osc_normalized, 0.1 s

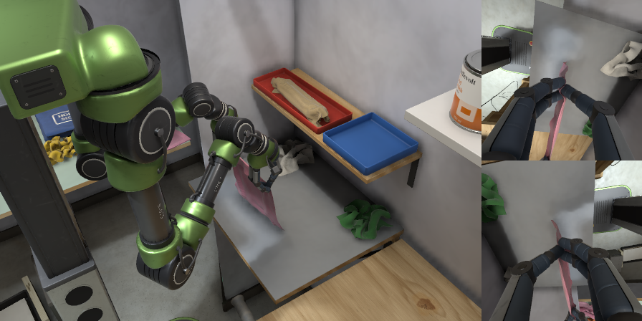R 435 -76 1113, 5 0 -100, -100 4 -5, 0, tips 0 -5 144, 12 4 147, -12 4 146. L 430 132 1103, 5 0 -100, 99 13 5, 0, tips 0 8 144, 12 -4 146, -12 -4 146. Base. Camera -50 -884 1997, 35 68 -64, 86 -50 -7

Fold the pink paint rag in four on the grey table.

[-0.014, 0.000, 0.070, 0.001, -0.007, -0.019, 1.00, 0.000, 0.000, 0.000, 0.000, 0.000, 0.000, 0.000, 0.000, 0.000, -0.012, 0.001, 0.076, 0.000, -0.008, 0.001, 1.00, 0.000, 0.000, 0.000, 0.000, 0.000, 0.000, 0.000, 0.000, 0.000, 0.000, 0.000, 0.000]
